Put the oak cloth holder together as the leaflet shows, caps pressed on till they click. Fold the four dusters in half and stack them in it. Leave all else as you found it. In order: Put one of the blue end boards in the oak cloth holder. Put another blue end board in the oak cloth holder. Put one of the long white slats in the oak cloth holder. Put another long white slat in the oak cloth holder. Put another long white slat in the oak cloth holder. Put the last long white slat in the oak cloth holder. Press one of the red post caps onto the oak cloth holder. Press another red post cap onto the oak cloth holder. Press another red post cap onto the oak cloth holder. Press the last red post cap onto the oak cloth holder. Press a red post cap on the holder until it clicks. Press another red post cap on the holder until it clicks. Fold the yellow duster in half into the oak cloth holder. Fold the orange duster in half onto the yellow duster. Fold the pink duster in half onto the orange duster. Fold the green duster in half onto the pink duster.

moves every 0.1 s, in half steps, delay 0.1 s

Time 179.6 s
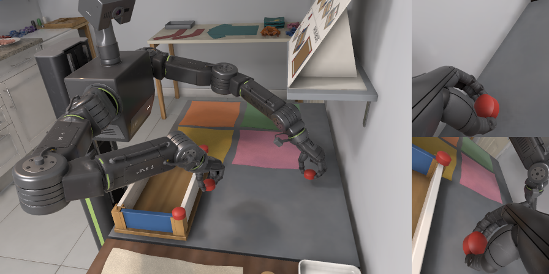C532 R493647428500600500567500574028t512517604i520557605m505558605r492536547l482535543e417593370 L573664457500600500416500555029t513484604i520442605m505443605r492466548l482466544e510608531

L420476559500528503500t501482496m499509497
L417480559500528503500r500499499e504482601
L417482559502528504500r500499499
L418482557502528504500
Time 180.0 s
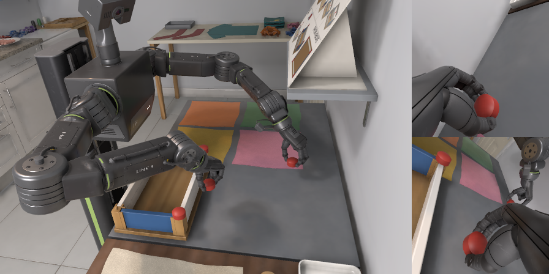C532 R493647428500600500567500574028t512517604i520557605m505558605r492536547l482535543e417593370 L561660465501600501424500565028t513483604i520442605m505443605r492465547l482465543e512605551

L418482557502528504500
L420482559502528504500
L420482559502528504500
L418482557502526504500e479486571
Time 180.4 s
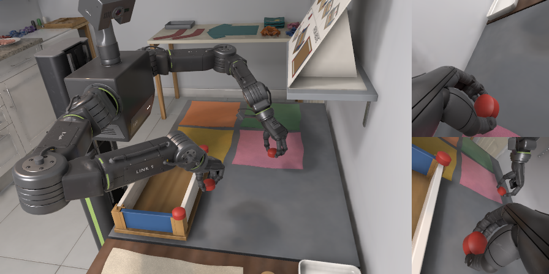C532 R493647428500600500567500574028t512517604i520557605m505558605r492536547l482535543e417593370 L545656477501600501438499579028t513484604i520442605m505444605r492464547l482465543e511602567

L418482557500526503500e475482572
L418482557500528503500
L418482557503528503500
L418482557503528503500
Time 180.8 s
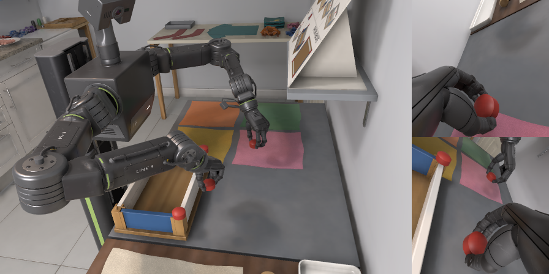C532 R493647428500600500567500574028t512517604i520557605m505558605r492536547l482535543e417593370 L531652487500600501452499588028t513484604i520442605m505444605r492464547l482465543e506599581

R499498502 L418482557502528504500
L423482554502526504500
L431484550500524503500
L443488539502520501500
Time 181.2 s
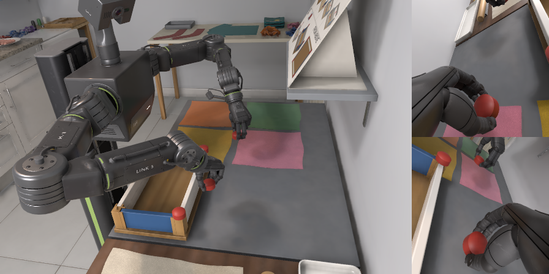C532 R493647428500600500567500574028t512517604i520557605m505558605r492536547l482535543e417593370 L517649497500600503467498594028t513484604i520442605m505444605r492464547l482465543e500598592

L459492529502514501500
L472494519
L487496510500504503500
Lt500487498i499507499m501505499
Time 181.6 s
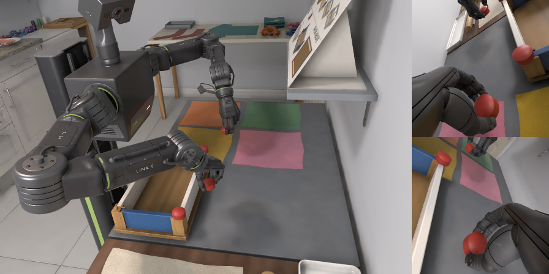C532 R493647428500600500567500574028t512517604i520557605m505558605r492536547l482535543e417593370 L509647503500600503476497597028t513484604i520442605m505444605r492464547l482465543e496597598

hold
L497500500
Lt500487497m500506498
B497499500
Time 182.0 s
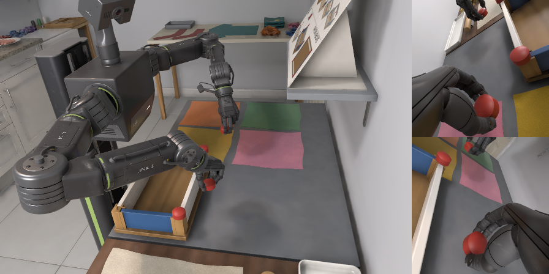C532 R493647428500600500567500574028t512517604i520557605m505558605r492536547l482535543e417593370 L509647503499600503477497597029t512484605i520442606m506443606r492464547l482465543e495597599

B489496500
B478491500
B467487500
B457484499
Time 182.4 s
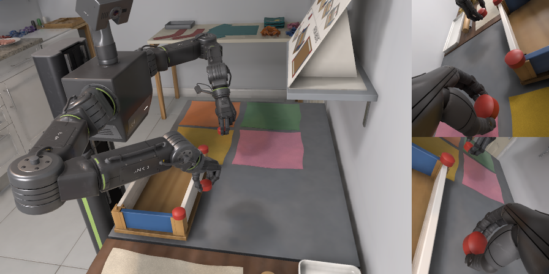C532 R489648428500600500567500574028t512517604i520557605m505558605r492536547l482535543e412593369 L504648503499600503477497597029t512484604i520442606m506443606r492464547l482465543e490597598

Lt502487498 B449481499
B444479500
Ri498490497 B442478500
B442478499
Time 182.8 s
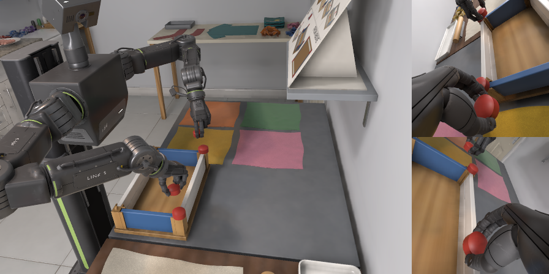C532 R465647424500600500567500574028t512517604i520557605m505558605r492536547l482535543e389593366 L480647499499600503477497597029t512484604i520442606m506443606r492464547l482465543e467597594

B445478499
B449480500
B456483500
B466487499
